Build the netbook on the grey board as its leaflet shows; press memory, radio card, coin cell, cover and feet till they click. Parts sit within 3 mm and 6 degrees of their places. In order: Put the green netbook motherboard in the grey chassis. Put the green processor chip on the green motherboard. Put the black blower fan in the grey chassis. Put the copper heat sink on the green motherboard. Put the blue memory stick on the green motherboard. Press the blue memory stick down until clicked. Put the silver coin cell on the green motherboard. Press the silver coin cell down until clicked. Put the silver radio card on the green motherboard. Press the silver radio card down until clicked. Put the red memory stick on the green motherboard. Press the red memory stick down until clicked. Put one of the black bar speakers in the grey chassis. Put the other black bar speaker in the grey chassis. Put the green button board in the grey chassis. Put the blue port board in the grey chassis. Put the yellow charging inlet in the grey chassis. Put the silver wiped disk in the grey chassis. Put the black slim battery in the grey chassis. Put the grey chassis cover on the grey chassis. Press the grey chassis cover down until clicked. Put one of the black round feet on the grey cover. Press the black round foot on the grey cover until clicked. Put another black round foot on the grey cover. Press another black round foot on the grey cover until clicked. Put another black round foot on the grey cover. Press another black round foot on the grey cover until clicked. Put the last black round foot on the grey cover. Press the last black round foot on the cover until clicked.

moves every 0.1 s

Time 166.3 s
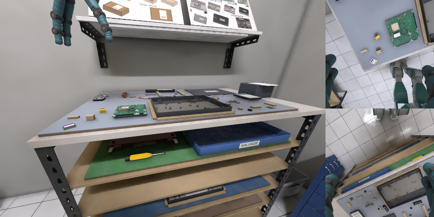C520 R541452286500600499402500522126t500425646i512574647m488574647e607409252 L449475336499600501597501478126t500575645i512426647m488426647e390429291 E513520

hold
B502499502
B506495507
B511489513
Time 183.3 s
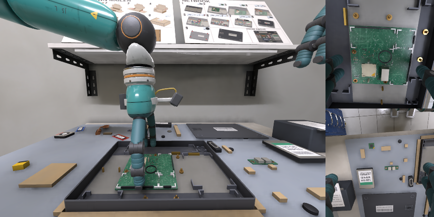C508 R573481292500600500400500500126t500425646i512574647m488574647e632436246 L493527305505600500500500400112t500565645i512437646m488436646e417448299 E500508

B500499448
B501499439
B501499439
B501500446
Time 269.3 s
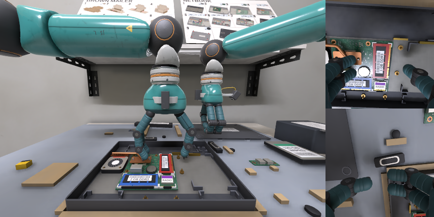C508 R537526333500600500495500400020t500481630i512518631m488518631e600455293 L503527308501600501600499500072t500545646i512456646m488456647e427465303 E500508

Lt500500499
L499500500500500501500
L495499500500500504500
L489497500500500508500
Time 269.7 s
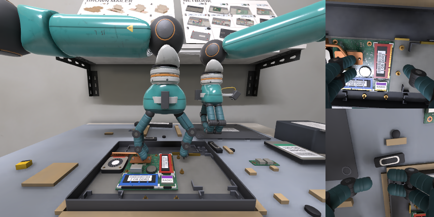C508 R537526333500600500495500400020t500481630i512518631m488518631e600455293 L502526308498600501600502500072t500545645i512456646m488456647e428464304 E500508

L481494500499500514500
L477493500499500517500
L482501500500500514500
L491510500500500507500
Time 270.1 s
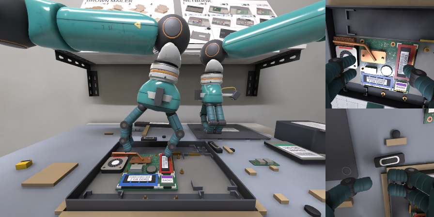C508 R537526333500600500495500400020t500481630i512518631m488518631e599455293 L494525308478598500598522500072t500545645i512456646m488456647e431461304 E500508

L497514500500500503500
L499514500
L498516500
L497517500t500503501
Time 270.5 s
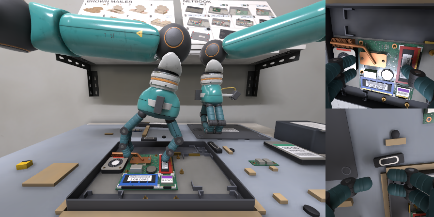C508 R537526333500600500495500400020t500481630i512518631m488518631e599455294 L494528308478598501598522500068t500541644i512456646m488456647e432463304 E500508

L496517500t500505502
L496515500t500507502
L495507500t500509503
L495498500t500510503
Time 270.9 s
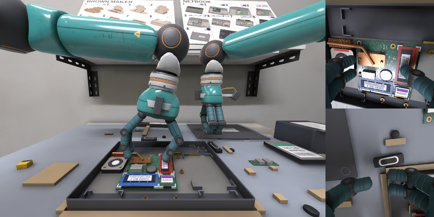C508 R537526333500600500495500400020t500481630i512518631m488518631e599455294 L494528308480598501598520500068t500541644i512456646m488456647e431463304 E500508

L497490500t500509503
L500484500t500507501
L501487500t500499500
L500495500t500496499
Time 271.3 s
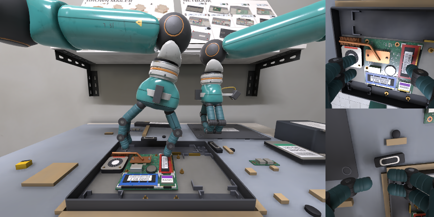C508 R537526333500600500495500400020t500481630i512518631m488518631e599455293 L493523308476597500597524500076t500550647i512456646m488456647e432460304 E500508

hold
Lt500497499
R499500500 L499500500500499500500t500498498i500504495m500504495
R494501501 L495500503501495499500t500493492i500512484m500512484e492495498
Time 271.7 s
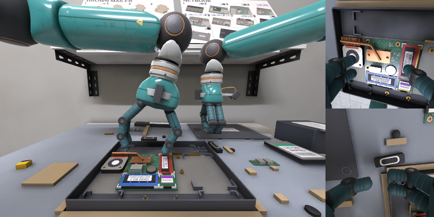C508 R537526333500600500495500400020t500481630i512518631m488518631e599455293 L493523308476597500597524500070t500545645i512457646m488457646e432460304 E500508

R486501503 L487501507503488498500t500489487i500512485m500511485e484496497
R473503505 L475502514505477496500t500489486i500510490m500510490
R462505507 L464503520507466494500t500491491i500510497m500510497
R451503509e458504517 L456501526508458493500i500510499m500510499
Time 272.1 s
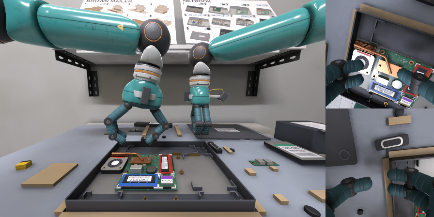C508 R526527335500600500495500400020t500481630i512518631m488518631e590457298 L483524314481598500593518532043t500532631i512472631m488472631e420459301 E500508

R445504510e451504516 L451503528507454493500t500496498i500506499m500506499
R443505510e446506514 L450503528506453493500t500495500i500504500m500504500
R444505510e445508510 L451502528505453493500t500494500m500502500
R449505509e447508506 L454502526504456493500i500501499m500501499
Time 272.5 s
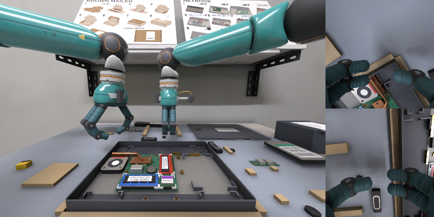C508 R502529339501600499495500400020t500481630i512518631m488518631e568459304 L462525326492600500551504586030t500526630i512479631m488478631e400460293 E500508

R457503508500500501500e455506502 L459502523503461494500t500493498i500504498m500504498
R470503505 L471502517501472495500t500500499i500501499m500501499
R482502503 L483501511500483497500t500497498i500504499m500504499
R492501502 L492500505500492499500t500499501i500500501m500500501
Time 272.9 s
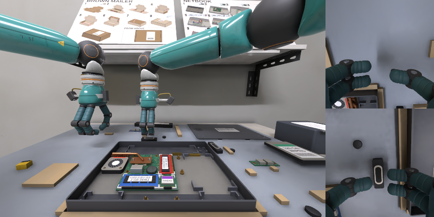C508 R488530342500600499496499400020t500481630i512518631m488518631e553461304 L449526334500600500510500599024t500522628i512481629m488481630e391460286 E500508

Lt500498500i500502500m500502500
R500500500500500500500 Lt500493497i500505498m500505498
Lt500500501i500499501m500500501
hold
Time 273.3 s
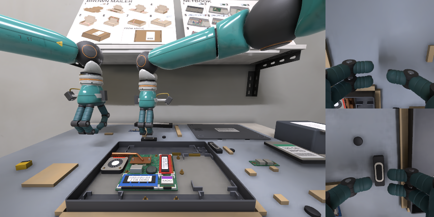C508 R488530342500600499495499400020t500481630i512518631m488518631e552462304 L448525334500600500508500600016t500517627i512484629m488484629e391460286 E500508

hold
R496506500t500496500i500504500m500504500 Lt500501501
R493512501 Lm500499500
R494515500i500503500m500503500
